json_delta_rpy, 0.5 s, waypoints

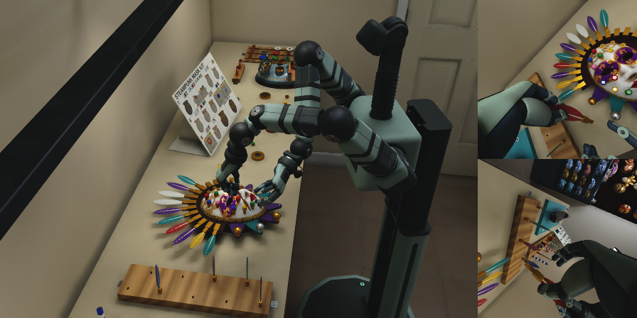R 447 117 222, 87 0 -50, 0 100 1, 43, tips 12 11 105, 20 67 105, 5 67 106, -8 34 55. L 517 118 263, -39 3 -92, -92 8 39, 0, tips 12 -36 105, 18 -47 105, 3 -45 106, -11 -41 103. Base. Camera 615 1317 1249, -7 -80 -59, -99 10 -1

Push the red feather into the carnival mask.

{"right": {"position": {"x": 11.3, "y": 0.9, "z": -6.0}, "rotation": {"roll": 1.1, "pitch": -1.8, "yaw": 1.7}, "grip": 0.45, "thumb": {"thumb_x": 0.0, "thumb_y": 5.0, "thumb_z": 0.0}, "index": {"index_x": 0.0, "index_y": -5.0, "index_z": 0.0}, "middle": {"middle_x": 0.0, "middle_y": -5.0, "middle_z": 0.0}, "ring": {"ring_x": 0.0, "ring_y": 0.0, "ring_z": 0.1}}, "left": {"position": {"x": -0.1, "y": -0.6, "z": 0.2}, "rotation": {"roll": -0.1, "pitch": -0.2, "yaw": 0.0}, "thumb": {"thumb_x": 0.3, "thumb_y": -12.1, "thumb_z": -4.4}, "index": {"index_x": -0.5, "index_y": 7.4, "index_z": -2.8}, "middle": {"middle_x": 0.2, "middle_y": 5.8, "middle_z": -3.1}, "ring": {"ring_x": 0.0, "ring_y": 0.1, "ring_z": 0.0}}, "base": {"forward": 0.4, "left": 0.5, "turn_left": 0.0}}
